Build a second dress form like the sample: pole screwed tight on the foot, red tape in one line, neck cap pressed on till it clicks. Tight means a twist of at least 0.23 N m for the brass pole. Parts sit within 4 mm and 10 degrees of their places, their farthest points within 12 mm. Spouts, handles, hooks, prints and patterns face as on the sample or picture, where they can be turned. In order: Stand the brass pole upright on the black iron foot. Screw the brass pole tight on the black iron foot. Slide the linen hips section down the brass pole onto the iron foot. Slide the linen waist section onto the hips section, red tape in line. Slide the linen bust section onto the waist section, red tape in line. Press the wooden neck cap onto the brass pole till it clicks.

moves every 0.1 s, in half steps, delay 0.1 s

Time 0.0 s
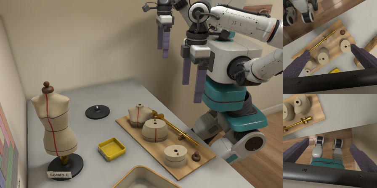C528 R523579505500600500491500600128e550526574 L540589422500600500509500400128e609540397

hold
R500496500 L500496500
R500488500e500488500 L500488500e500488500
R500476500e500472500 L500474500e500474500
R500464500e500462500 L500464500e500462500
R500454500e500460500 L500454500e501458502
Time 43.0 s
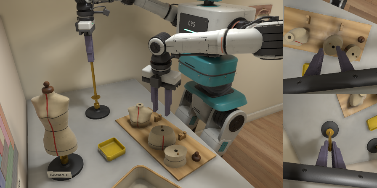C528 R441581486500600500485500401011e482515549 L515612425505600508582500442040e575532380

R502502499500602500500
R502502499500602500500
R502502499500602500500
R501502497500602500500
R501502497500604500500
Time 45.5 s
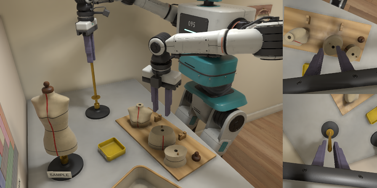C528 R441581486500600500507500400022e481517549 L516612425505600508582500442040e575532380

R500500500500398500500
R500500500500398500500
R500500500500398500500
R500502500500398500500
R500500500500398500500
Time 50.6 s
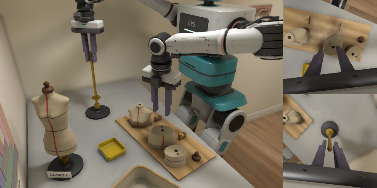C528 R441581486500600500402500518022e485510546 L516612425505600508582500442040e575532380

R500502500500402500500
R500502500500398500500
R500500500500398500500
R500500500500398500500
R500500500500398500500
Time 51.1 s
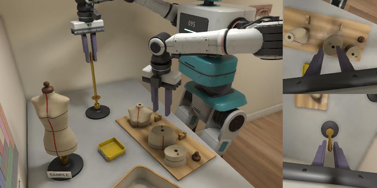C528 R441581486500600500428500430022e483514549 L516612425505600508582501442040e575532380

R500500500500398500500
R500500500502398499500
R500500500502398499500e497508499
R500500500500398500500
R500500500499398498500
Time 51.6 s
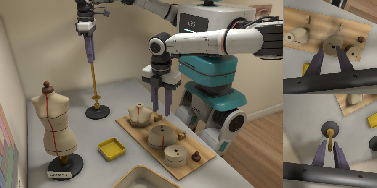C528 R441581486500600500517500401022e481517549 L516612425505600508582501442040e575532380

R500500500499398498500
R500500500500400500500
R500502500500400500500
R500500500500398500500
R500500500500398500500e498504501
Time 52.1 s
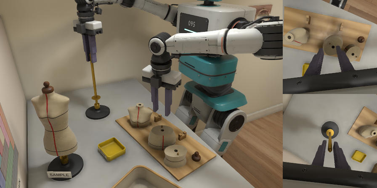C528 R441581486500600500591500457022e480520550 L516612425505600508582501442040e575532380

R500500500500398500500
R500500500500398500500
R500500500500398500500
R500500500500398500500
R500500500502398499500
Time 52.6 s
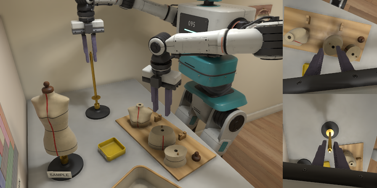C528 R441581486499600500586501550022e479522551 L516612425505600508582500442040e575532380

R500502500502398499500
R500502500499404498478
R500500500499436498500
R500500500500470500500e501494497
hold
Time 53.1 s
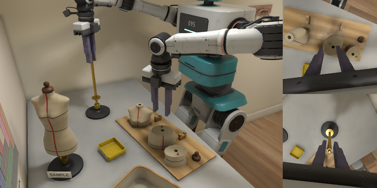C528 R441582486500600500535500594019e478524550 L516612425505600508582500442040e575532380

R500498500500498500500
hold
hold
R500498500500500500500
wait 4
R501496502
hold
hold
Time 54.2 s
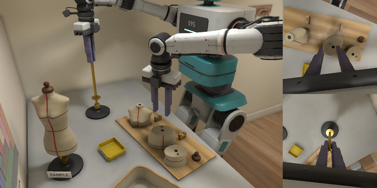C528 R441582486500600500533500594011e478524550 L516612425505600508582500442040e575532380

R503496501500542500500
R503496501500586500500
R500496500500602500500
R500498500500604500500
R501496502500604500500
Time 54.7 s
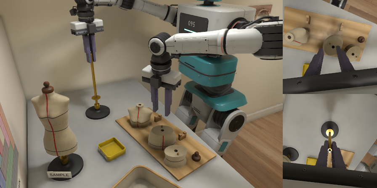C528 R441582486500600500587500550011e479522550 L516612425505600508582500442040e575532380

R501496502500602500500
R500496500500602500500
R500496500501604502500e507484495
R500496500501604502500
R500496500500604500500
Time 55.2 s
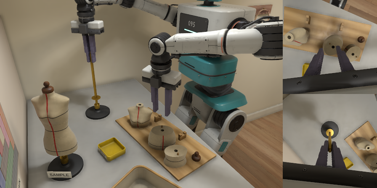C528 R441582486500600499590500456011e480520550 L516612425505600508582500442040e575532380

R500496500500602500500
R500498500500602500500
R501498502503604501500
R501498502503604501500e509482495
R501496502500602500500
